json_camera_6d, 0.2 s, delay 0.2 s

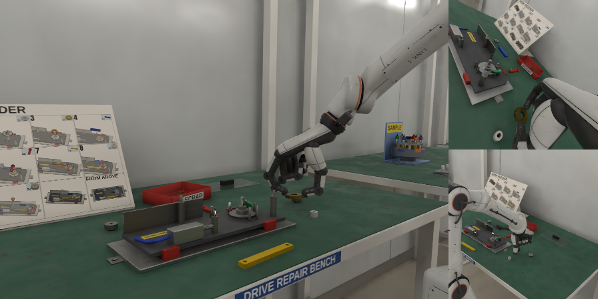R 179 120 912, -1 99 12, -92 -6 39, 18, tips 24 39 155, 24 95 156, 9 62 92, -14 58 82, -31 58 74. Camera 259, 0 -99 -12
{"arm": {"position": [0.179, 0.120, 0.912], "rotation": [-0.390, 0.103, -0.915, -0.921, -0.057, 0.386], "gripper": 0.018, "thumb": [0.024, 0.039, 0.155], "index": [0.024, 0.095, 0.156], "middle": [0.009, 0.062, 0.092], "ring": [-0.014, 0.058, 0.082], "little": [-0.031, 0.058, 0.074]}}

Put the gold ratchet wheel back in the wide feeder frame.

{"arm": {"position": [0.147, 0.067, 0.877], "rotation": [-0.247, 0.103, -0.964, -0.969, -0.040, 0.244], "gripper": 0.003, "thumb": [0.027, 0.061, 0.146], "index": [0.028, 0.074, 0.146], "middle": [0.009, 0.064, 0.090], "ring": [-0.014, 0.060, 0.080], "little": [-0.030, 0.059, 0.073]}}
